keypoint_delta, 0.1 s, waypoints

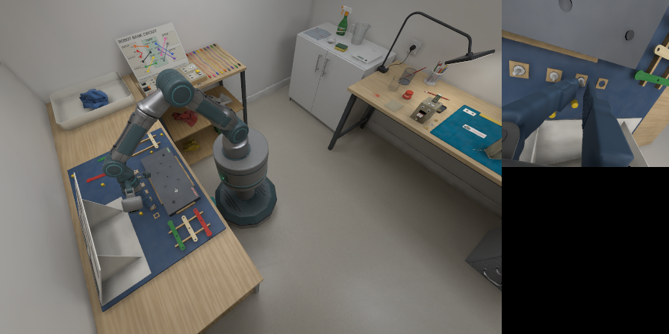R -497 887 398, 18 95 -24, 55 -30 -78, 13. Base. Camera 1778, -2 83 56, 100 2 0

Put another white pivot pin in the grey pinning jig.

R500501499498501500498502500 B500501500
